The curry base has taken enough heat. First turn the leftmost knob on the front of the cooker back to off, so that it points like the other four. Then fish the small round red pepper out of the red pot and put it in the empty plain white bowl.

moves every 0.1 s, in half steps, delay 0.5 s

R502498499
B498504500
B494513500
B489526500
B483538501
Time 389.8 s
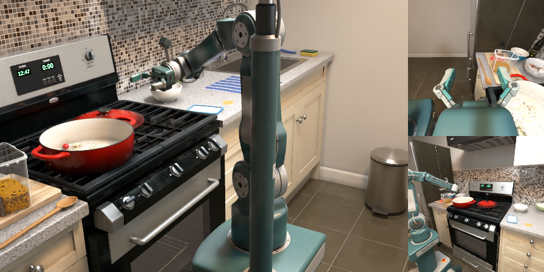C521 R460573552437507423423485562070

B479548501
B476554500
B475556500
B474555501
B476551501
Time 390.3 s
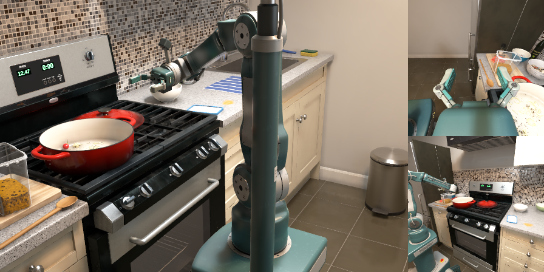C521 R459573546437506423423486562070

B479544501
B484535500
B489524500
B495511500
hold
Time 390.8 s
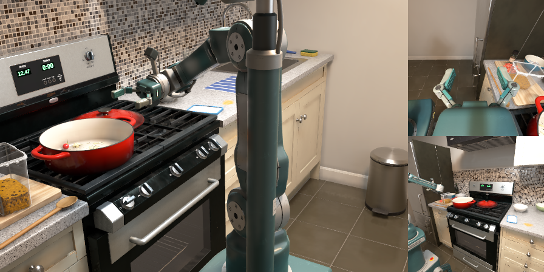C521 R454573512437507423423485562070

hold
hold
hold
hold
hold
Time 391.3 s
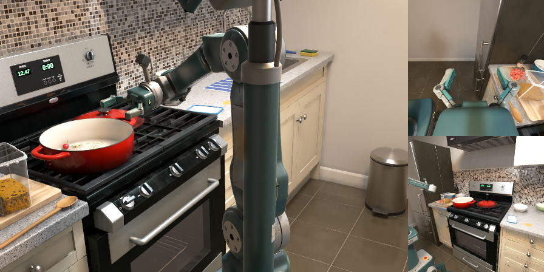C521 R452573496437507423423485562070

hold
hold
R503496501
R503498501
R501514510510504497500
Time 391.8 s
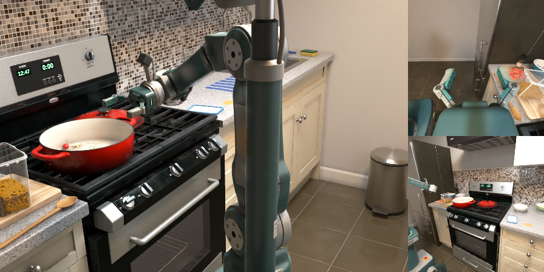C521 R452573498437507423423486562070

R502536525521508493500
R502556539534512489500
R503570549543516484500
R506580557549518482500
R507586561551520481492
R506588563553522481500
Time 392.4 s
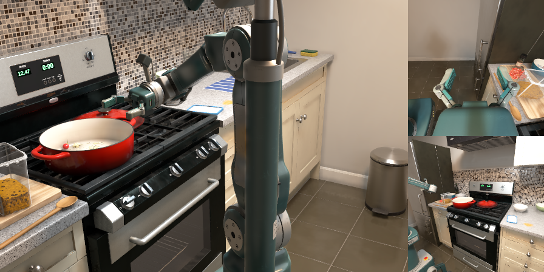C521 R452574498436509423423485562070

R506588563555522480483
R506588563555520480500
R506588563555520480489
R503588562555522480500
R502588563555522482500
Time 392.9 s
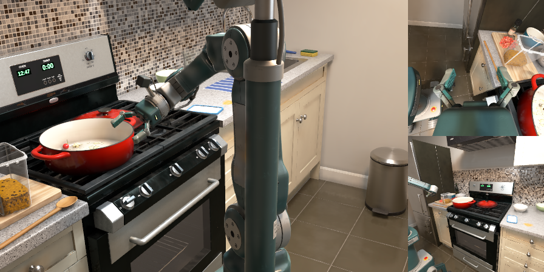C521 R453594512430545444429471565069

R498584558553520483500
R497578554549520482500
R495564544541516484500
R496550533532512489500
R499528517521508493500
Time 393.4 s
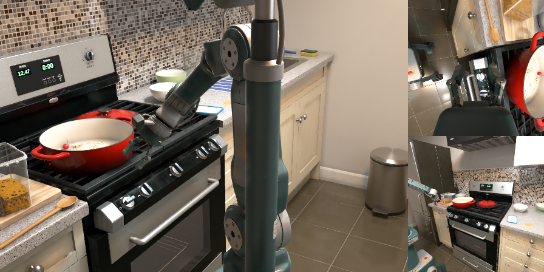C521 R454618529435575487434453559044

R502510506
hold
hold
hold
hold
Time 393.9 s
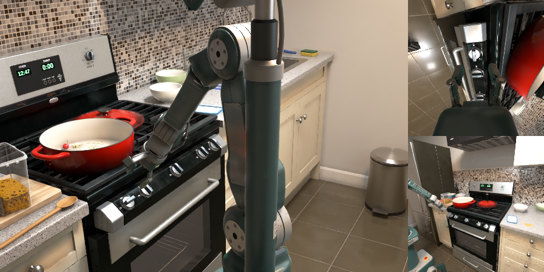C521 R453638542447580528435441547044

R501496497
R501494497
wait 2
R497516511500500500492
R491536524
R483552533501498497500
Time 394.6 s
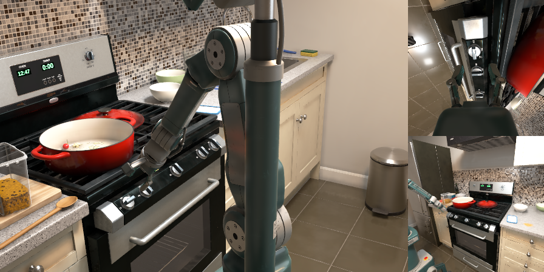C521 R453639543449580532434440546044

R480560536503496497500
R478560535502496499500
R478552530502496499500
R482540521
R485528511
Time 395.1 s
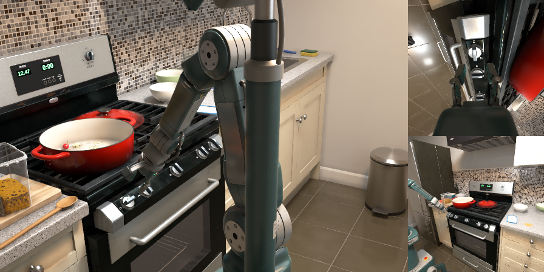C521 R451644546449580532434440546036

R493512504
hold
hold
R502496499500500500464
hold
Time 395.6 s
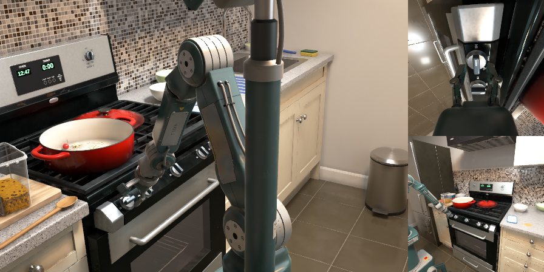C521 R445659554450580532432440543036

hold
hold
hold
hold
R502498499496504501500
